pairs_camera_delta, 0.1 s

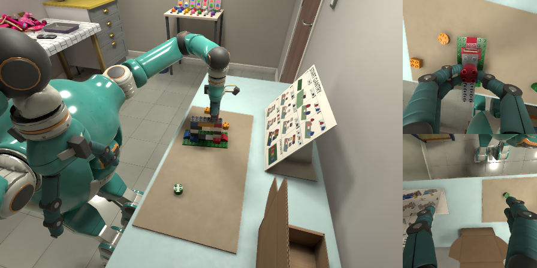R -208 99 387, -2 74 67, 25 -65 72, 126, tips 0 -75 146, 12 74 147, -12 74 147. L 51 -73 847, -1 71 70, -9 70 -71, 23, tips 0 20 145, 12 -20 147, -12 -19 146. Base. Camera 1454, 2 -74 -67

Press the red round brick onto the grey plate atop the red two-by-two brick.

L: position x=+0 y=+4 z=+3 grip=-15 thumb thumb_x=+0 thumb_y=-17 thumb_z=-7 index index_x=+0 index_y=+15 index_z=-5 middle middle_x=+0 middle_y=+11 middle_z=-3 | base forward=+0 left=+0 turn_left=+0.0
